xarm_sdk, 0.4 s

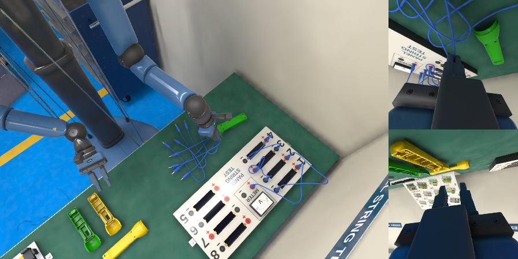R 396 -149 103, 84 -21 -50, 24 97 0, 27. L 548 304 103, 36 22 -91, -52 85 -1, 3. Base. Camera 783 -38 1011, -32 29 -90, 68 73 -1
right.set_servo_cartesian([396.4, -149.2, 102.6, -179.7, 60.1, 166.4])
right.set_gripper_position(247)
left.set_servo_cartesian([548.0, 304.3, 102.7, -179.7, 25.1, -148.4])
left.set_gripper_position(23)
base.move(0.0, 0.0, 0.0)

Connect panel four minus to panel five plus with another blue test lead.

left.set_servo_cartesian([548.1, 304.6, 150.4, -179.7, 25.0, -148.4])
left.set_gripper_position(2)
